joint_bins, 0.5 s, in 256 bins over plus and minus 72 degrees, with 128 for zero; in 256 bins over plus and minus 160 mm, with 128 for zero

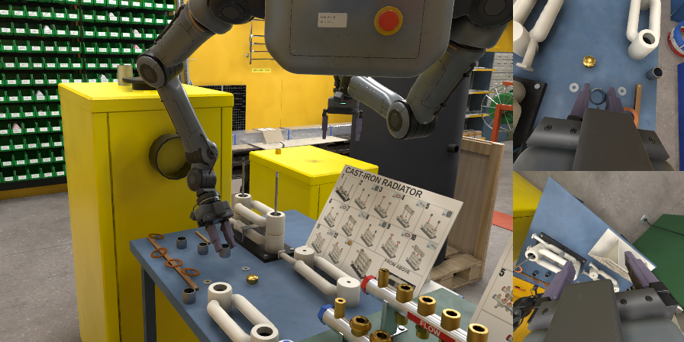R joints 30 -12 -28 79 11 -111 19, 535 7 347, 0 0 -100, 0 -100 0, 94. L joints 52 50 -120 78 -40 27 -20, 199 304 80, -47 -47 -75, -70 71 0, 32. Torso joints 681. Base. Camera -940 15 608, 95 17 -26, 18 -98 3

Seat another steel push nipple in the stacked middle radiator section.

128 128 128 128 128 128 128 255 146 149 139 165 119 120 157 0 127 128 128 128
